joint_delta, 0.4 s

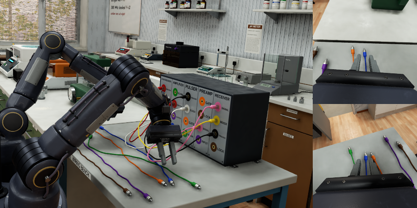R joints -8 43 19 86 -60 103 -33, 471 -224 63, -16 -69 -71, -97 23 0, 25. L joints -2 31 13 99 -70 85 -50, 477 316 63, 4 70 -71, 100 -6 0, 25. Torso joints 437. Base. Camera -159 -1134 496, 52 83 -22, 85 -52 7

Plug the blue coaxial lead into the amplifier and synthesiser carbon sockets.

R516487498537483469493497 L512509492506489480507500 B500500500
